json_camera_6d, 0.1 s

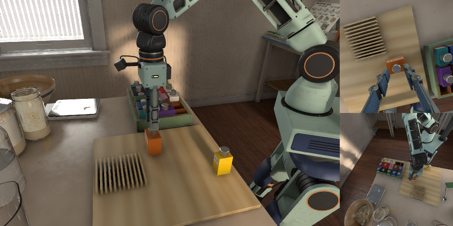R -53 19 697, -2 87 49, -27 -48 84, 41. Base. Camera 480, 2 -87 -49
{"arm": {"position": [-0.053, 0.019, 0.697], "rotation": [-0.964, 0.110, -0.244, -0.266, -0.480, 0.836], "gripper": 0.041}, "base": [0.000, 0.000, 0.000]}

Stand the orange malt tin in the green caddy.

{"arm": {"position": [-0.053, 0.032, 0.705], "rotation": [-0.964, 0.110, -0.243, -0.265, -0.480, 0.836], "gripper": 0.041}, "base": [0.000, 0.000, 0.000]}
